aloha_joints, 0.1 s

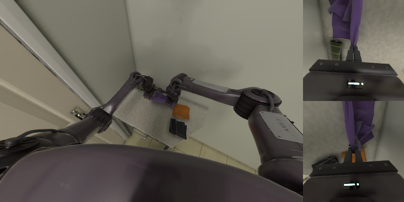R joints 71 19 -96 78 -67 -28 71, 538 -65 904, 25 -4 -97, 93 -28 25, 9. L joints 35 10 -29 67 -67 -65 -15, 579 84 898, 23 -7 -97, -93 27 -24, 2. Torso joints 855. Base. Head 9 57. Camera 123 12 1553, 53 8 -84, 15 -99 0
[0.613, 0.178, -0.513, 1.171, -1.172, -1.141, -0.265, 0.02, 1.246, 0.337, -1.681, 1.353, -1.167, -0.488, 1.244, 0.08, 0.855, 0.000, 0.000, 0.000, 0.153, 0.998]

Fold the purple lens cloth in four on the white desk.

[0.612, 0.183, -0.519, 1.174, -1.163, -1.141, -0.267, 0.00, 1.245, 0.337, -1.681, 1.349, -1.169, -0.485, 1.242, 0.06, 0.855, 0.000, 0.000, 0.000, 0.153, 0.998]
